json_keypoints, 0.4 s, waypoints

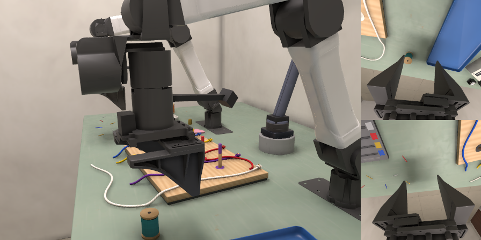R 398 -297 917, -2 2 -100, -1 100 2, 75. L 396 297 910, -1 1 -100, -3 100 1, 75. Camera 543 700 1112, -32 -91 -25, -94 34 -3
{"right": {"points": [400.3, -299.3, 1037.1, 398.6, -344.1, 916.0, 397.8, -249.1, 918.2]}, "left": {"points": [397.4, 295.2, 1030.1, 395.2, 344.3, 910.7, 397.8, 249.3, 909.4]}}

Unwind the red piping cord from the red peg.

{"left": {"points": [389.8, 289.9, 1031.9, 388.9, 339.0, 912.5, 387.8, 244.1, 911.2]}}
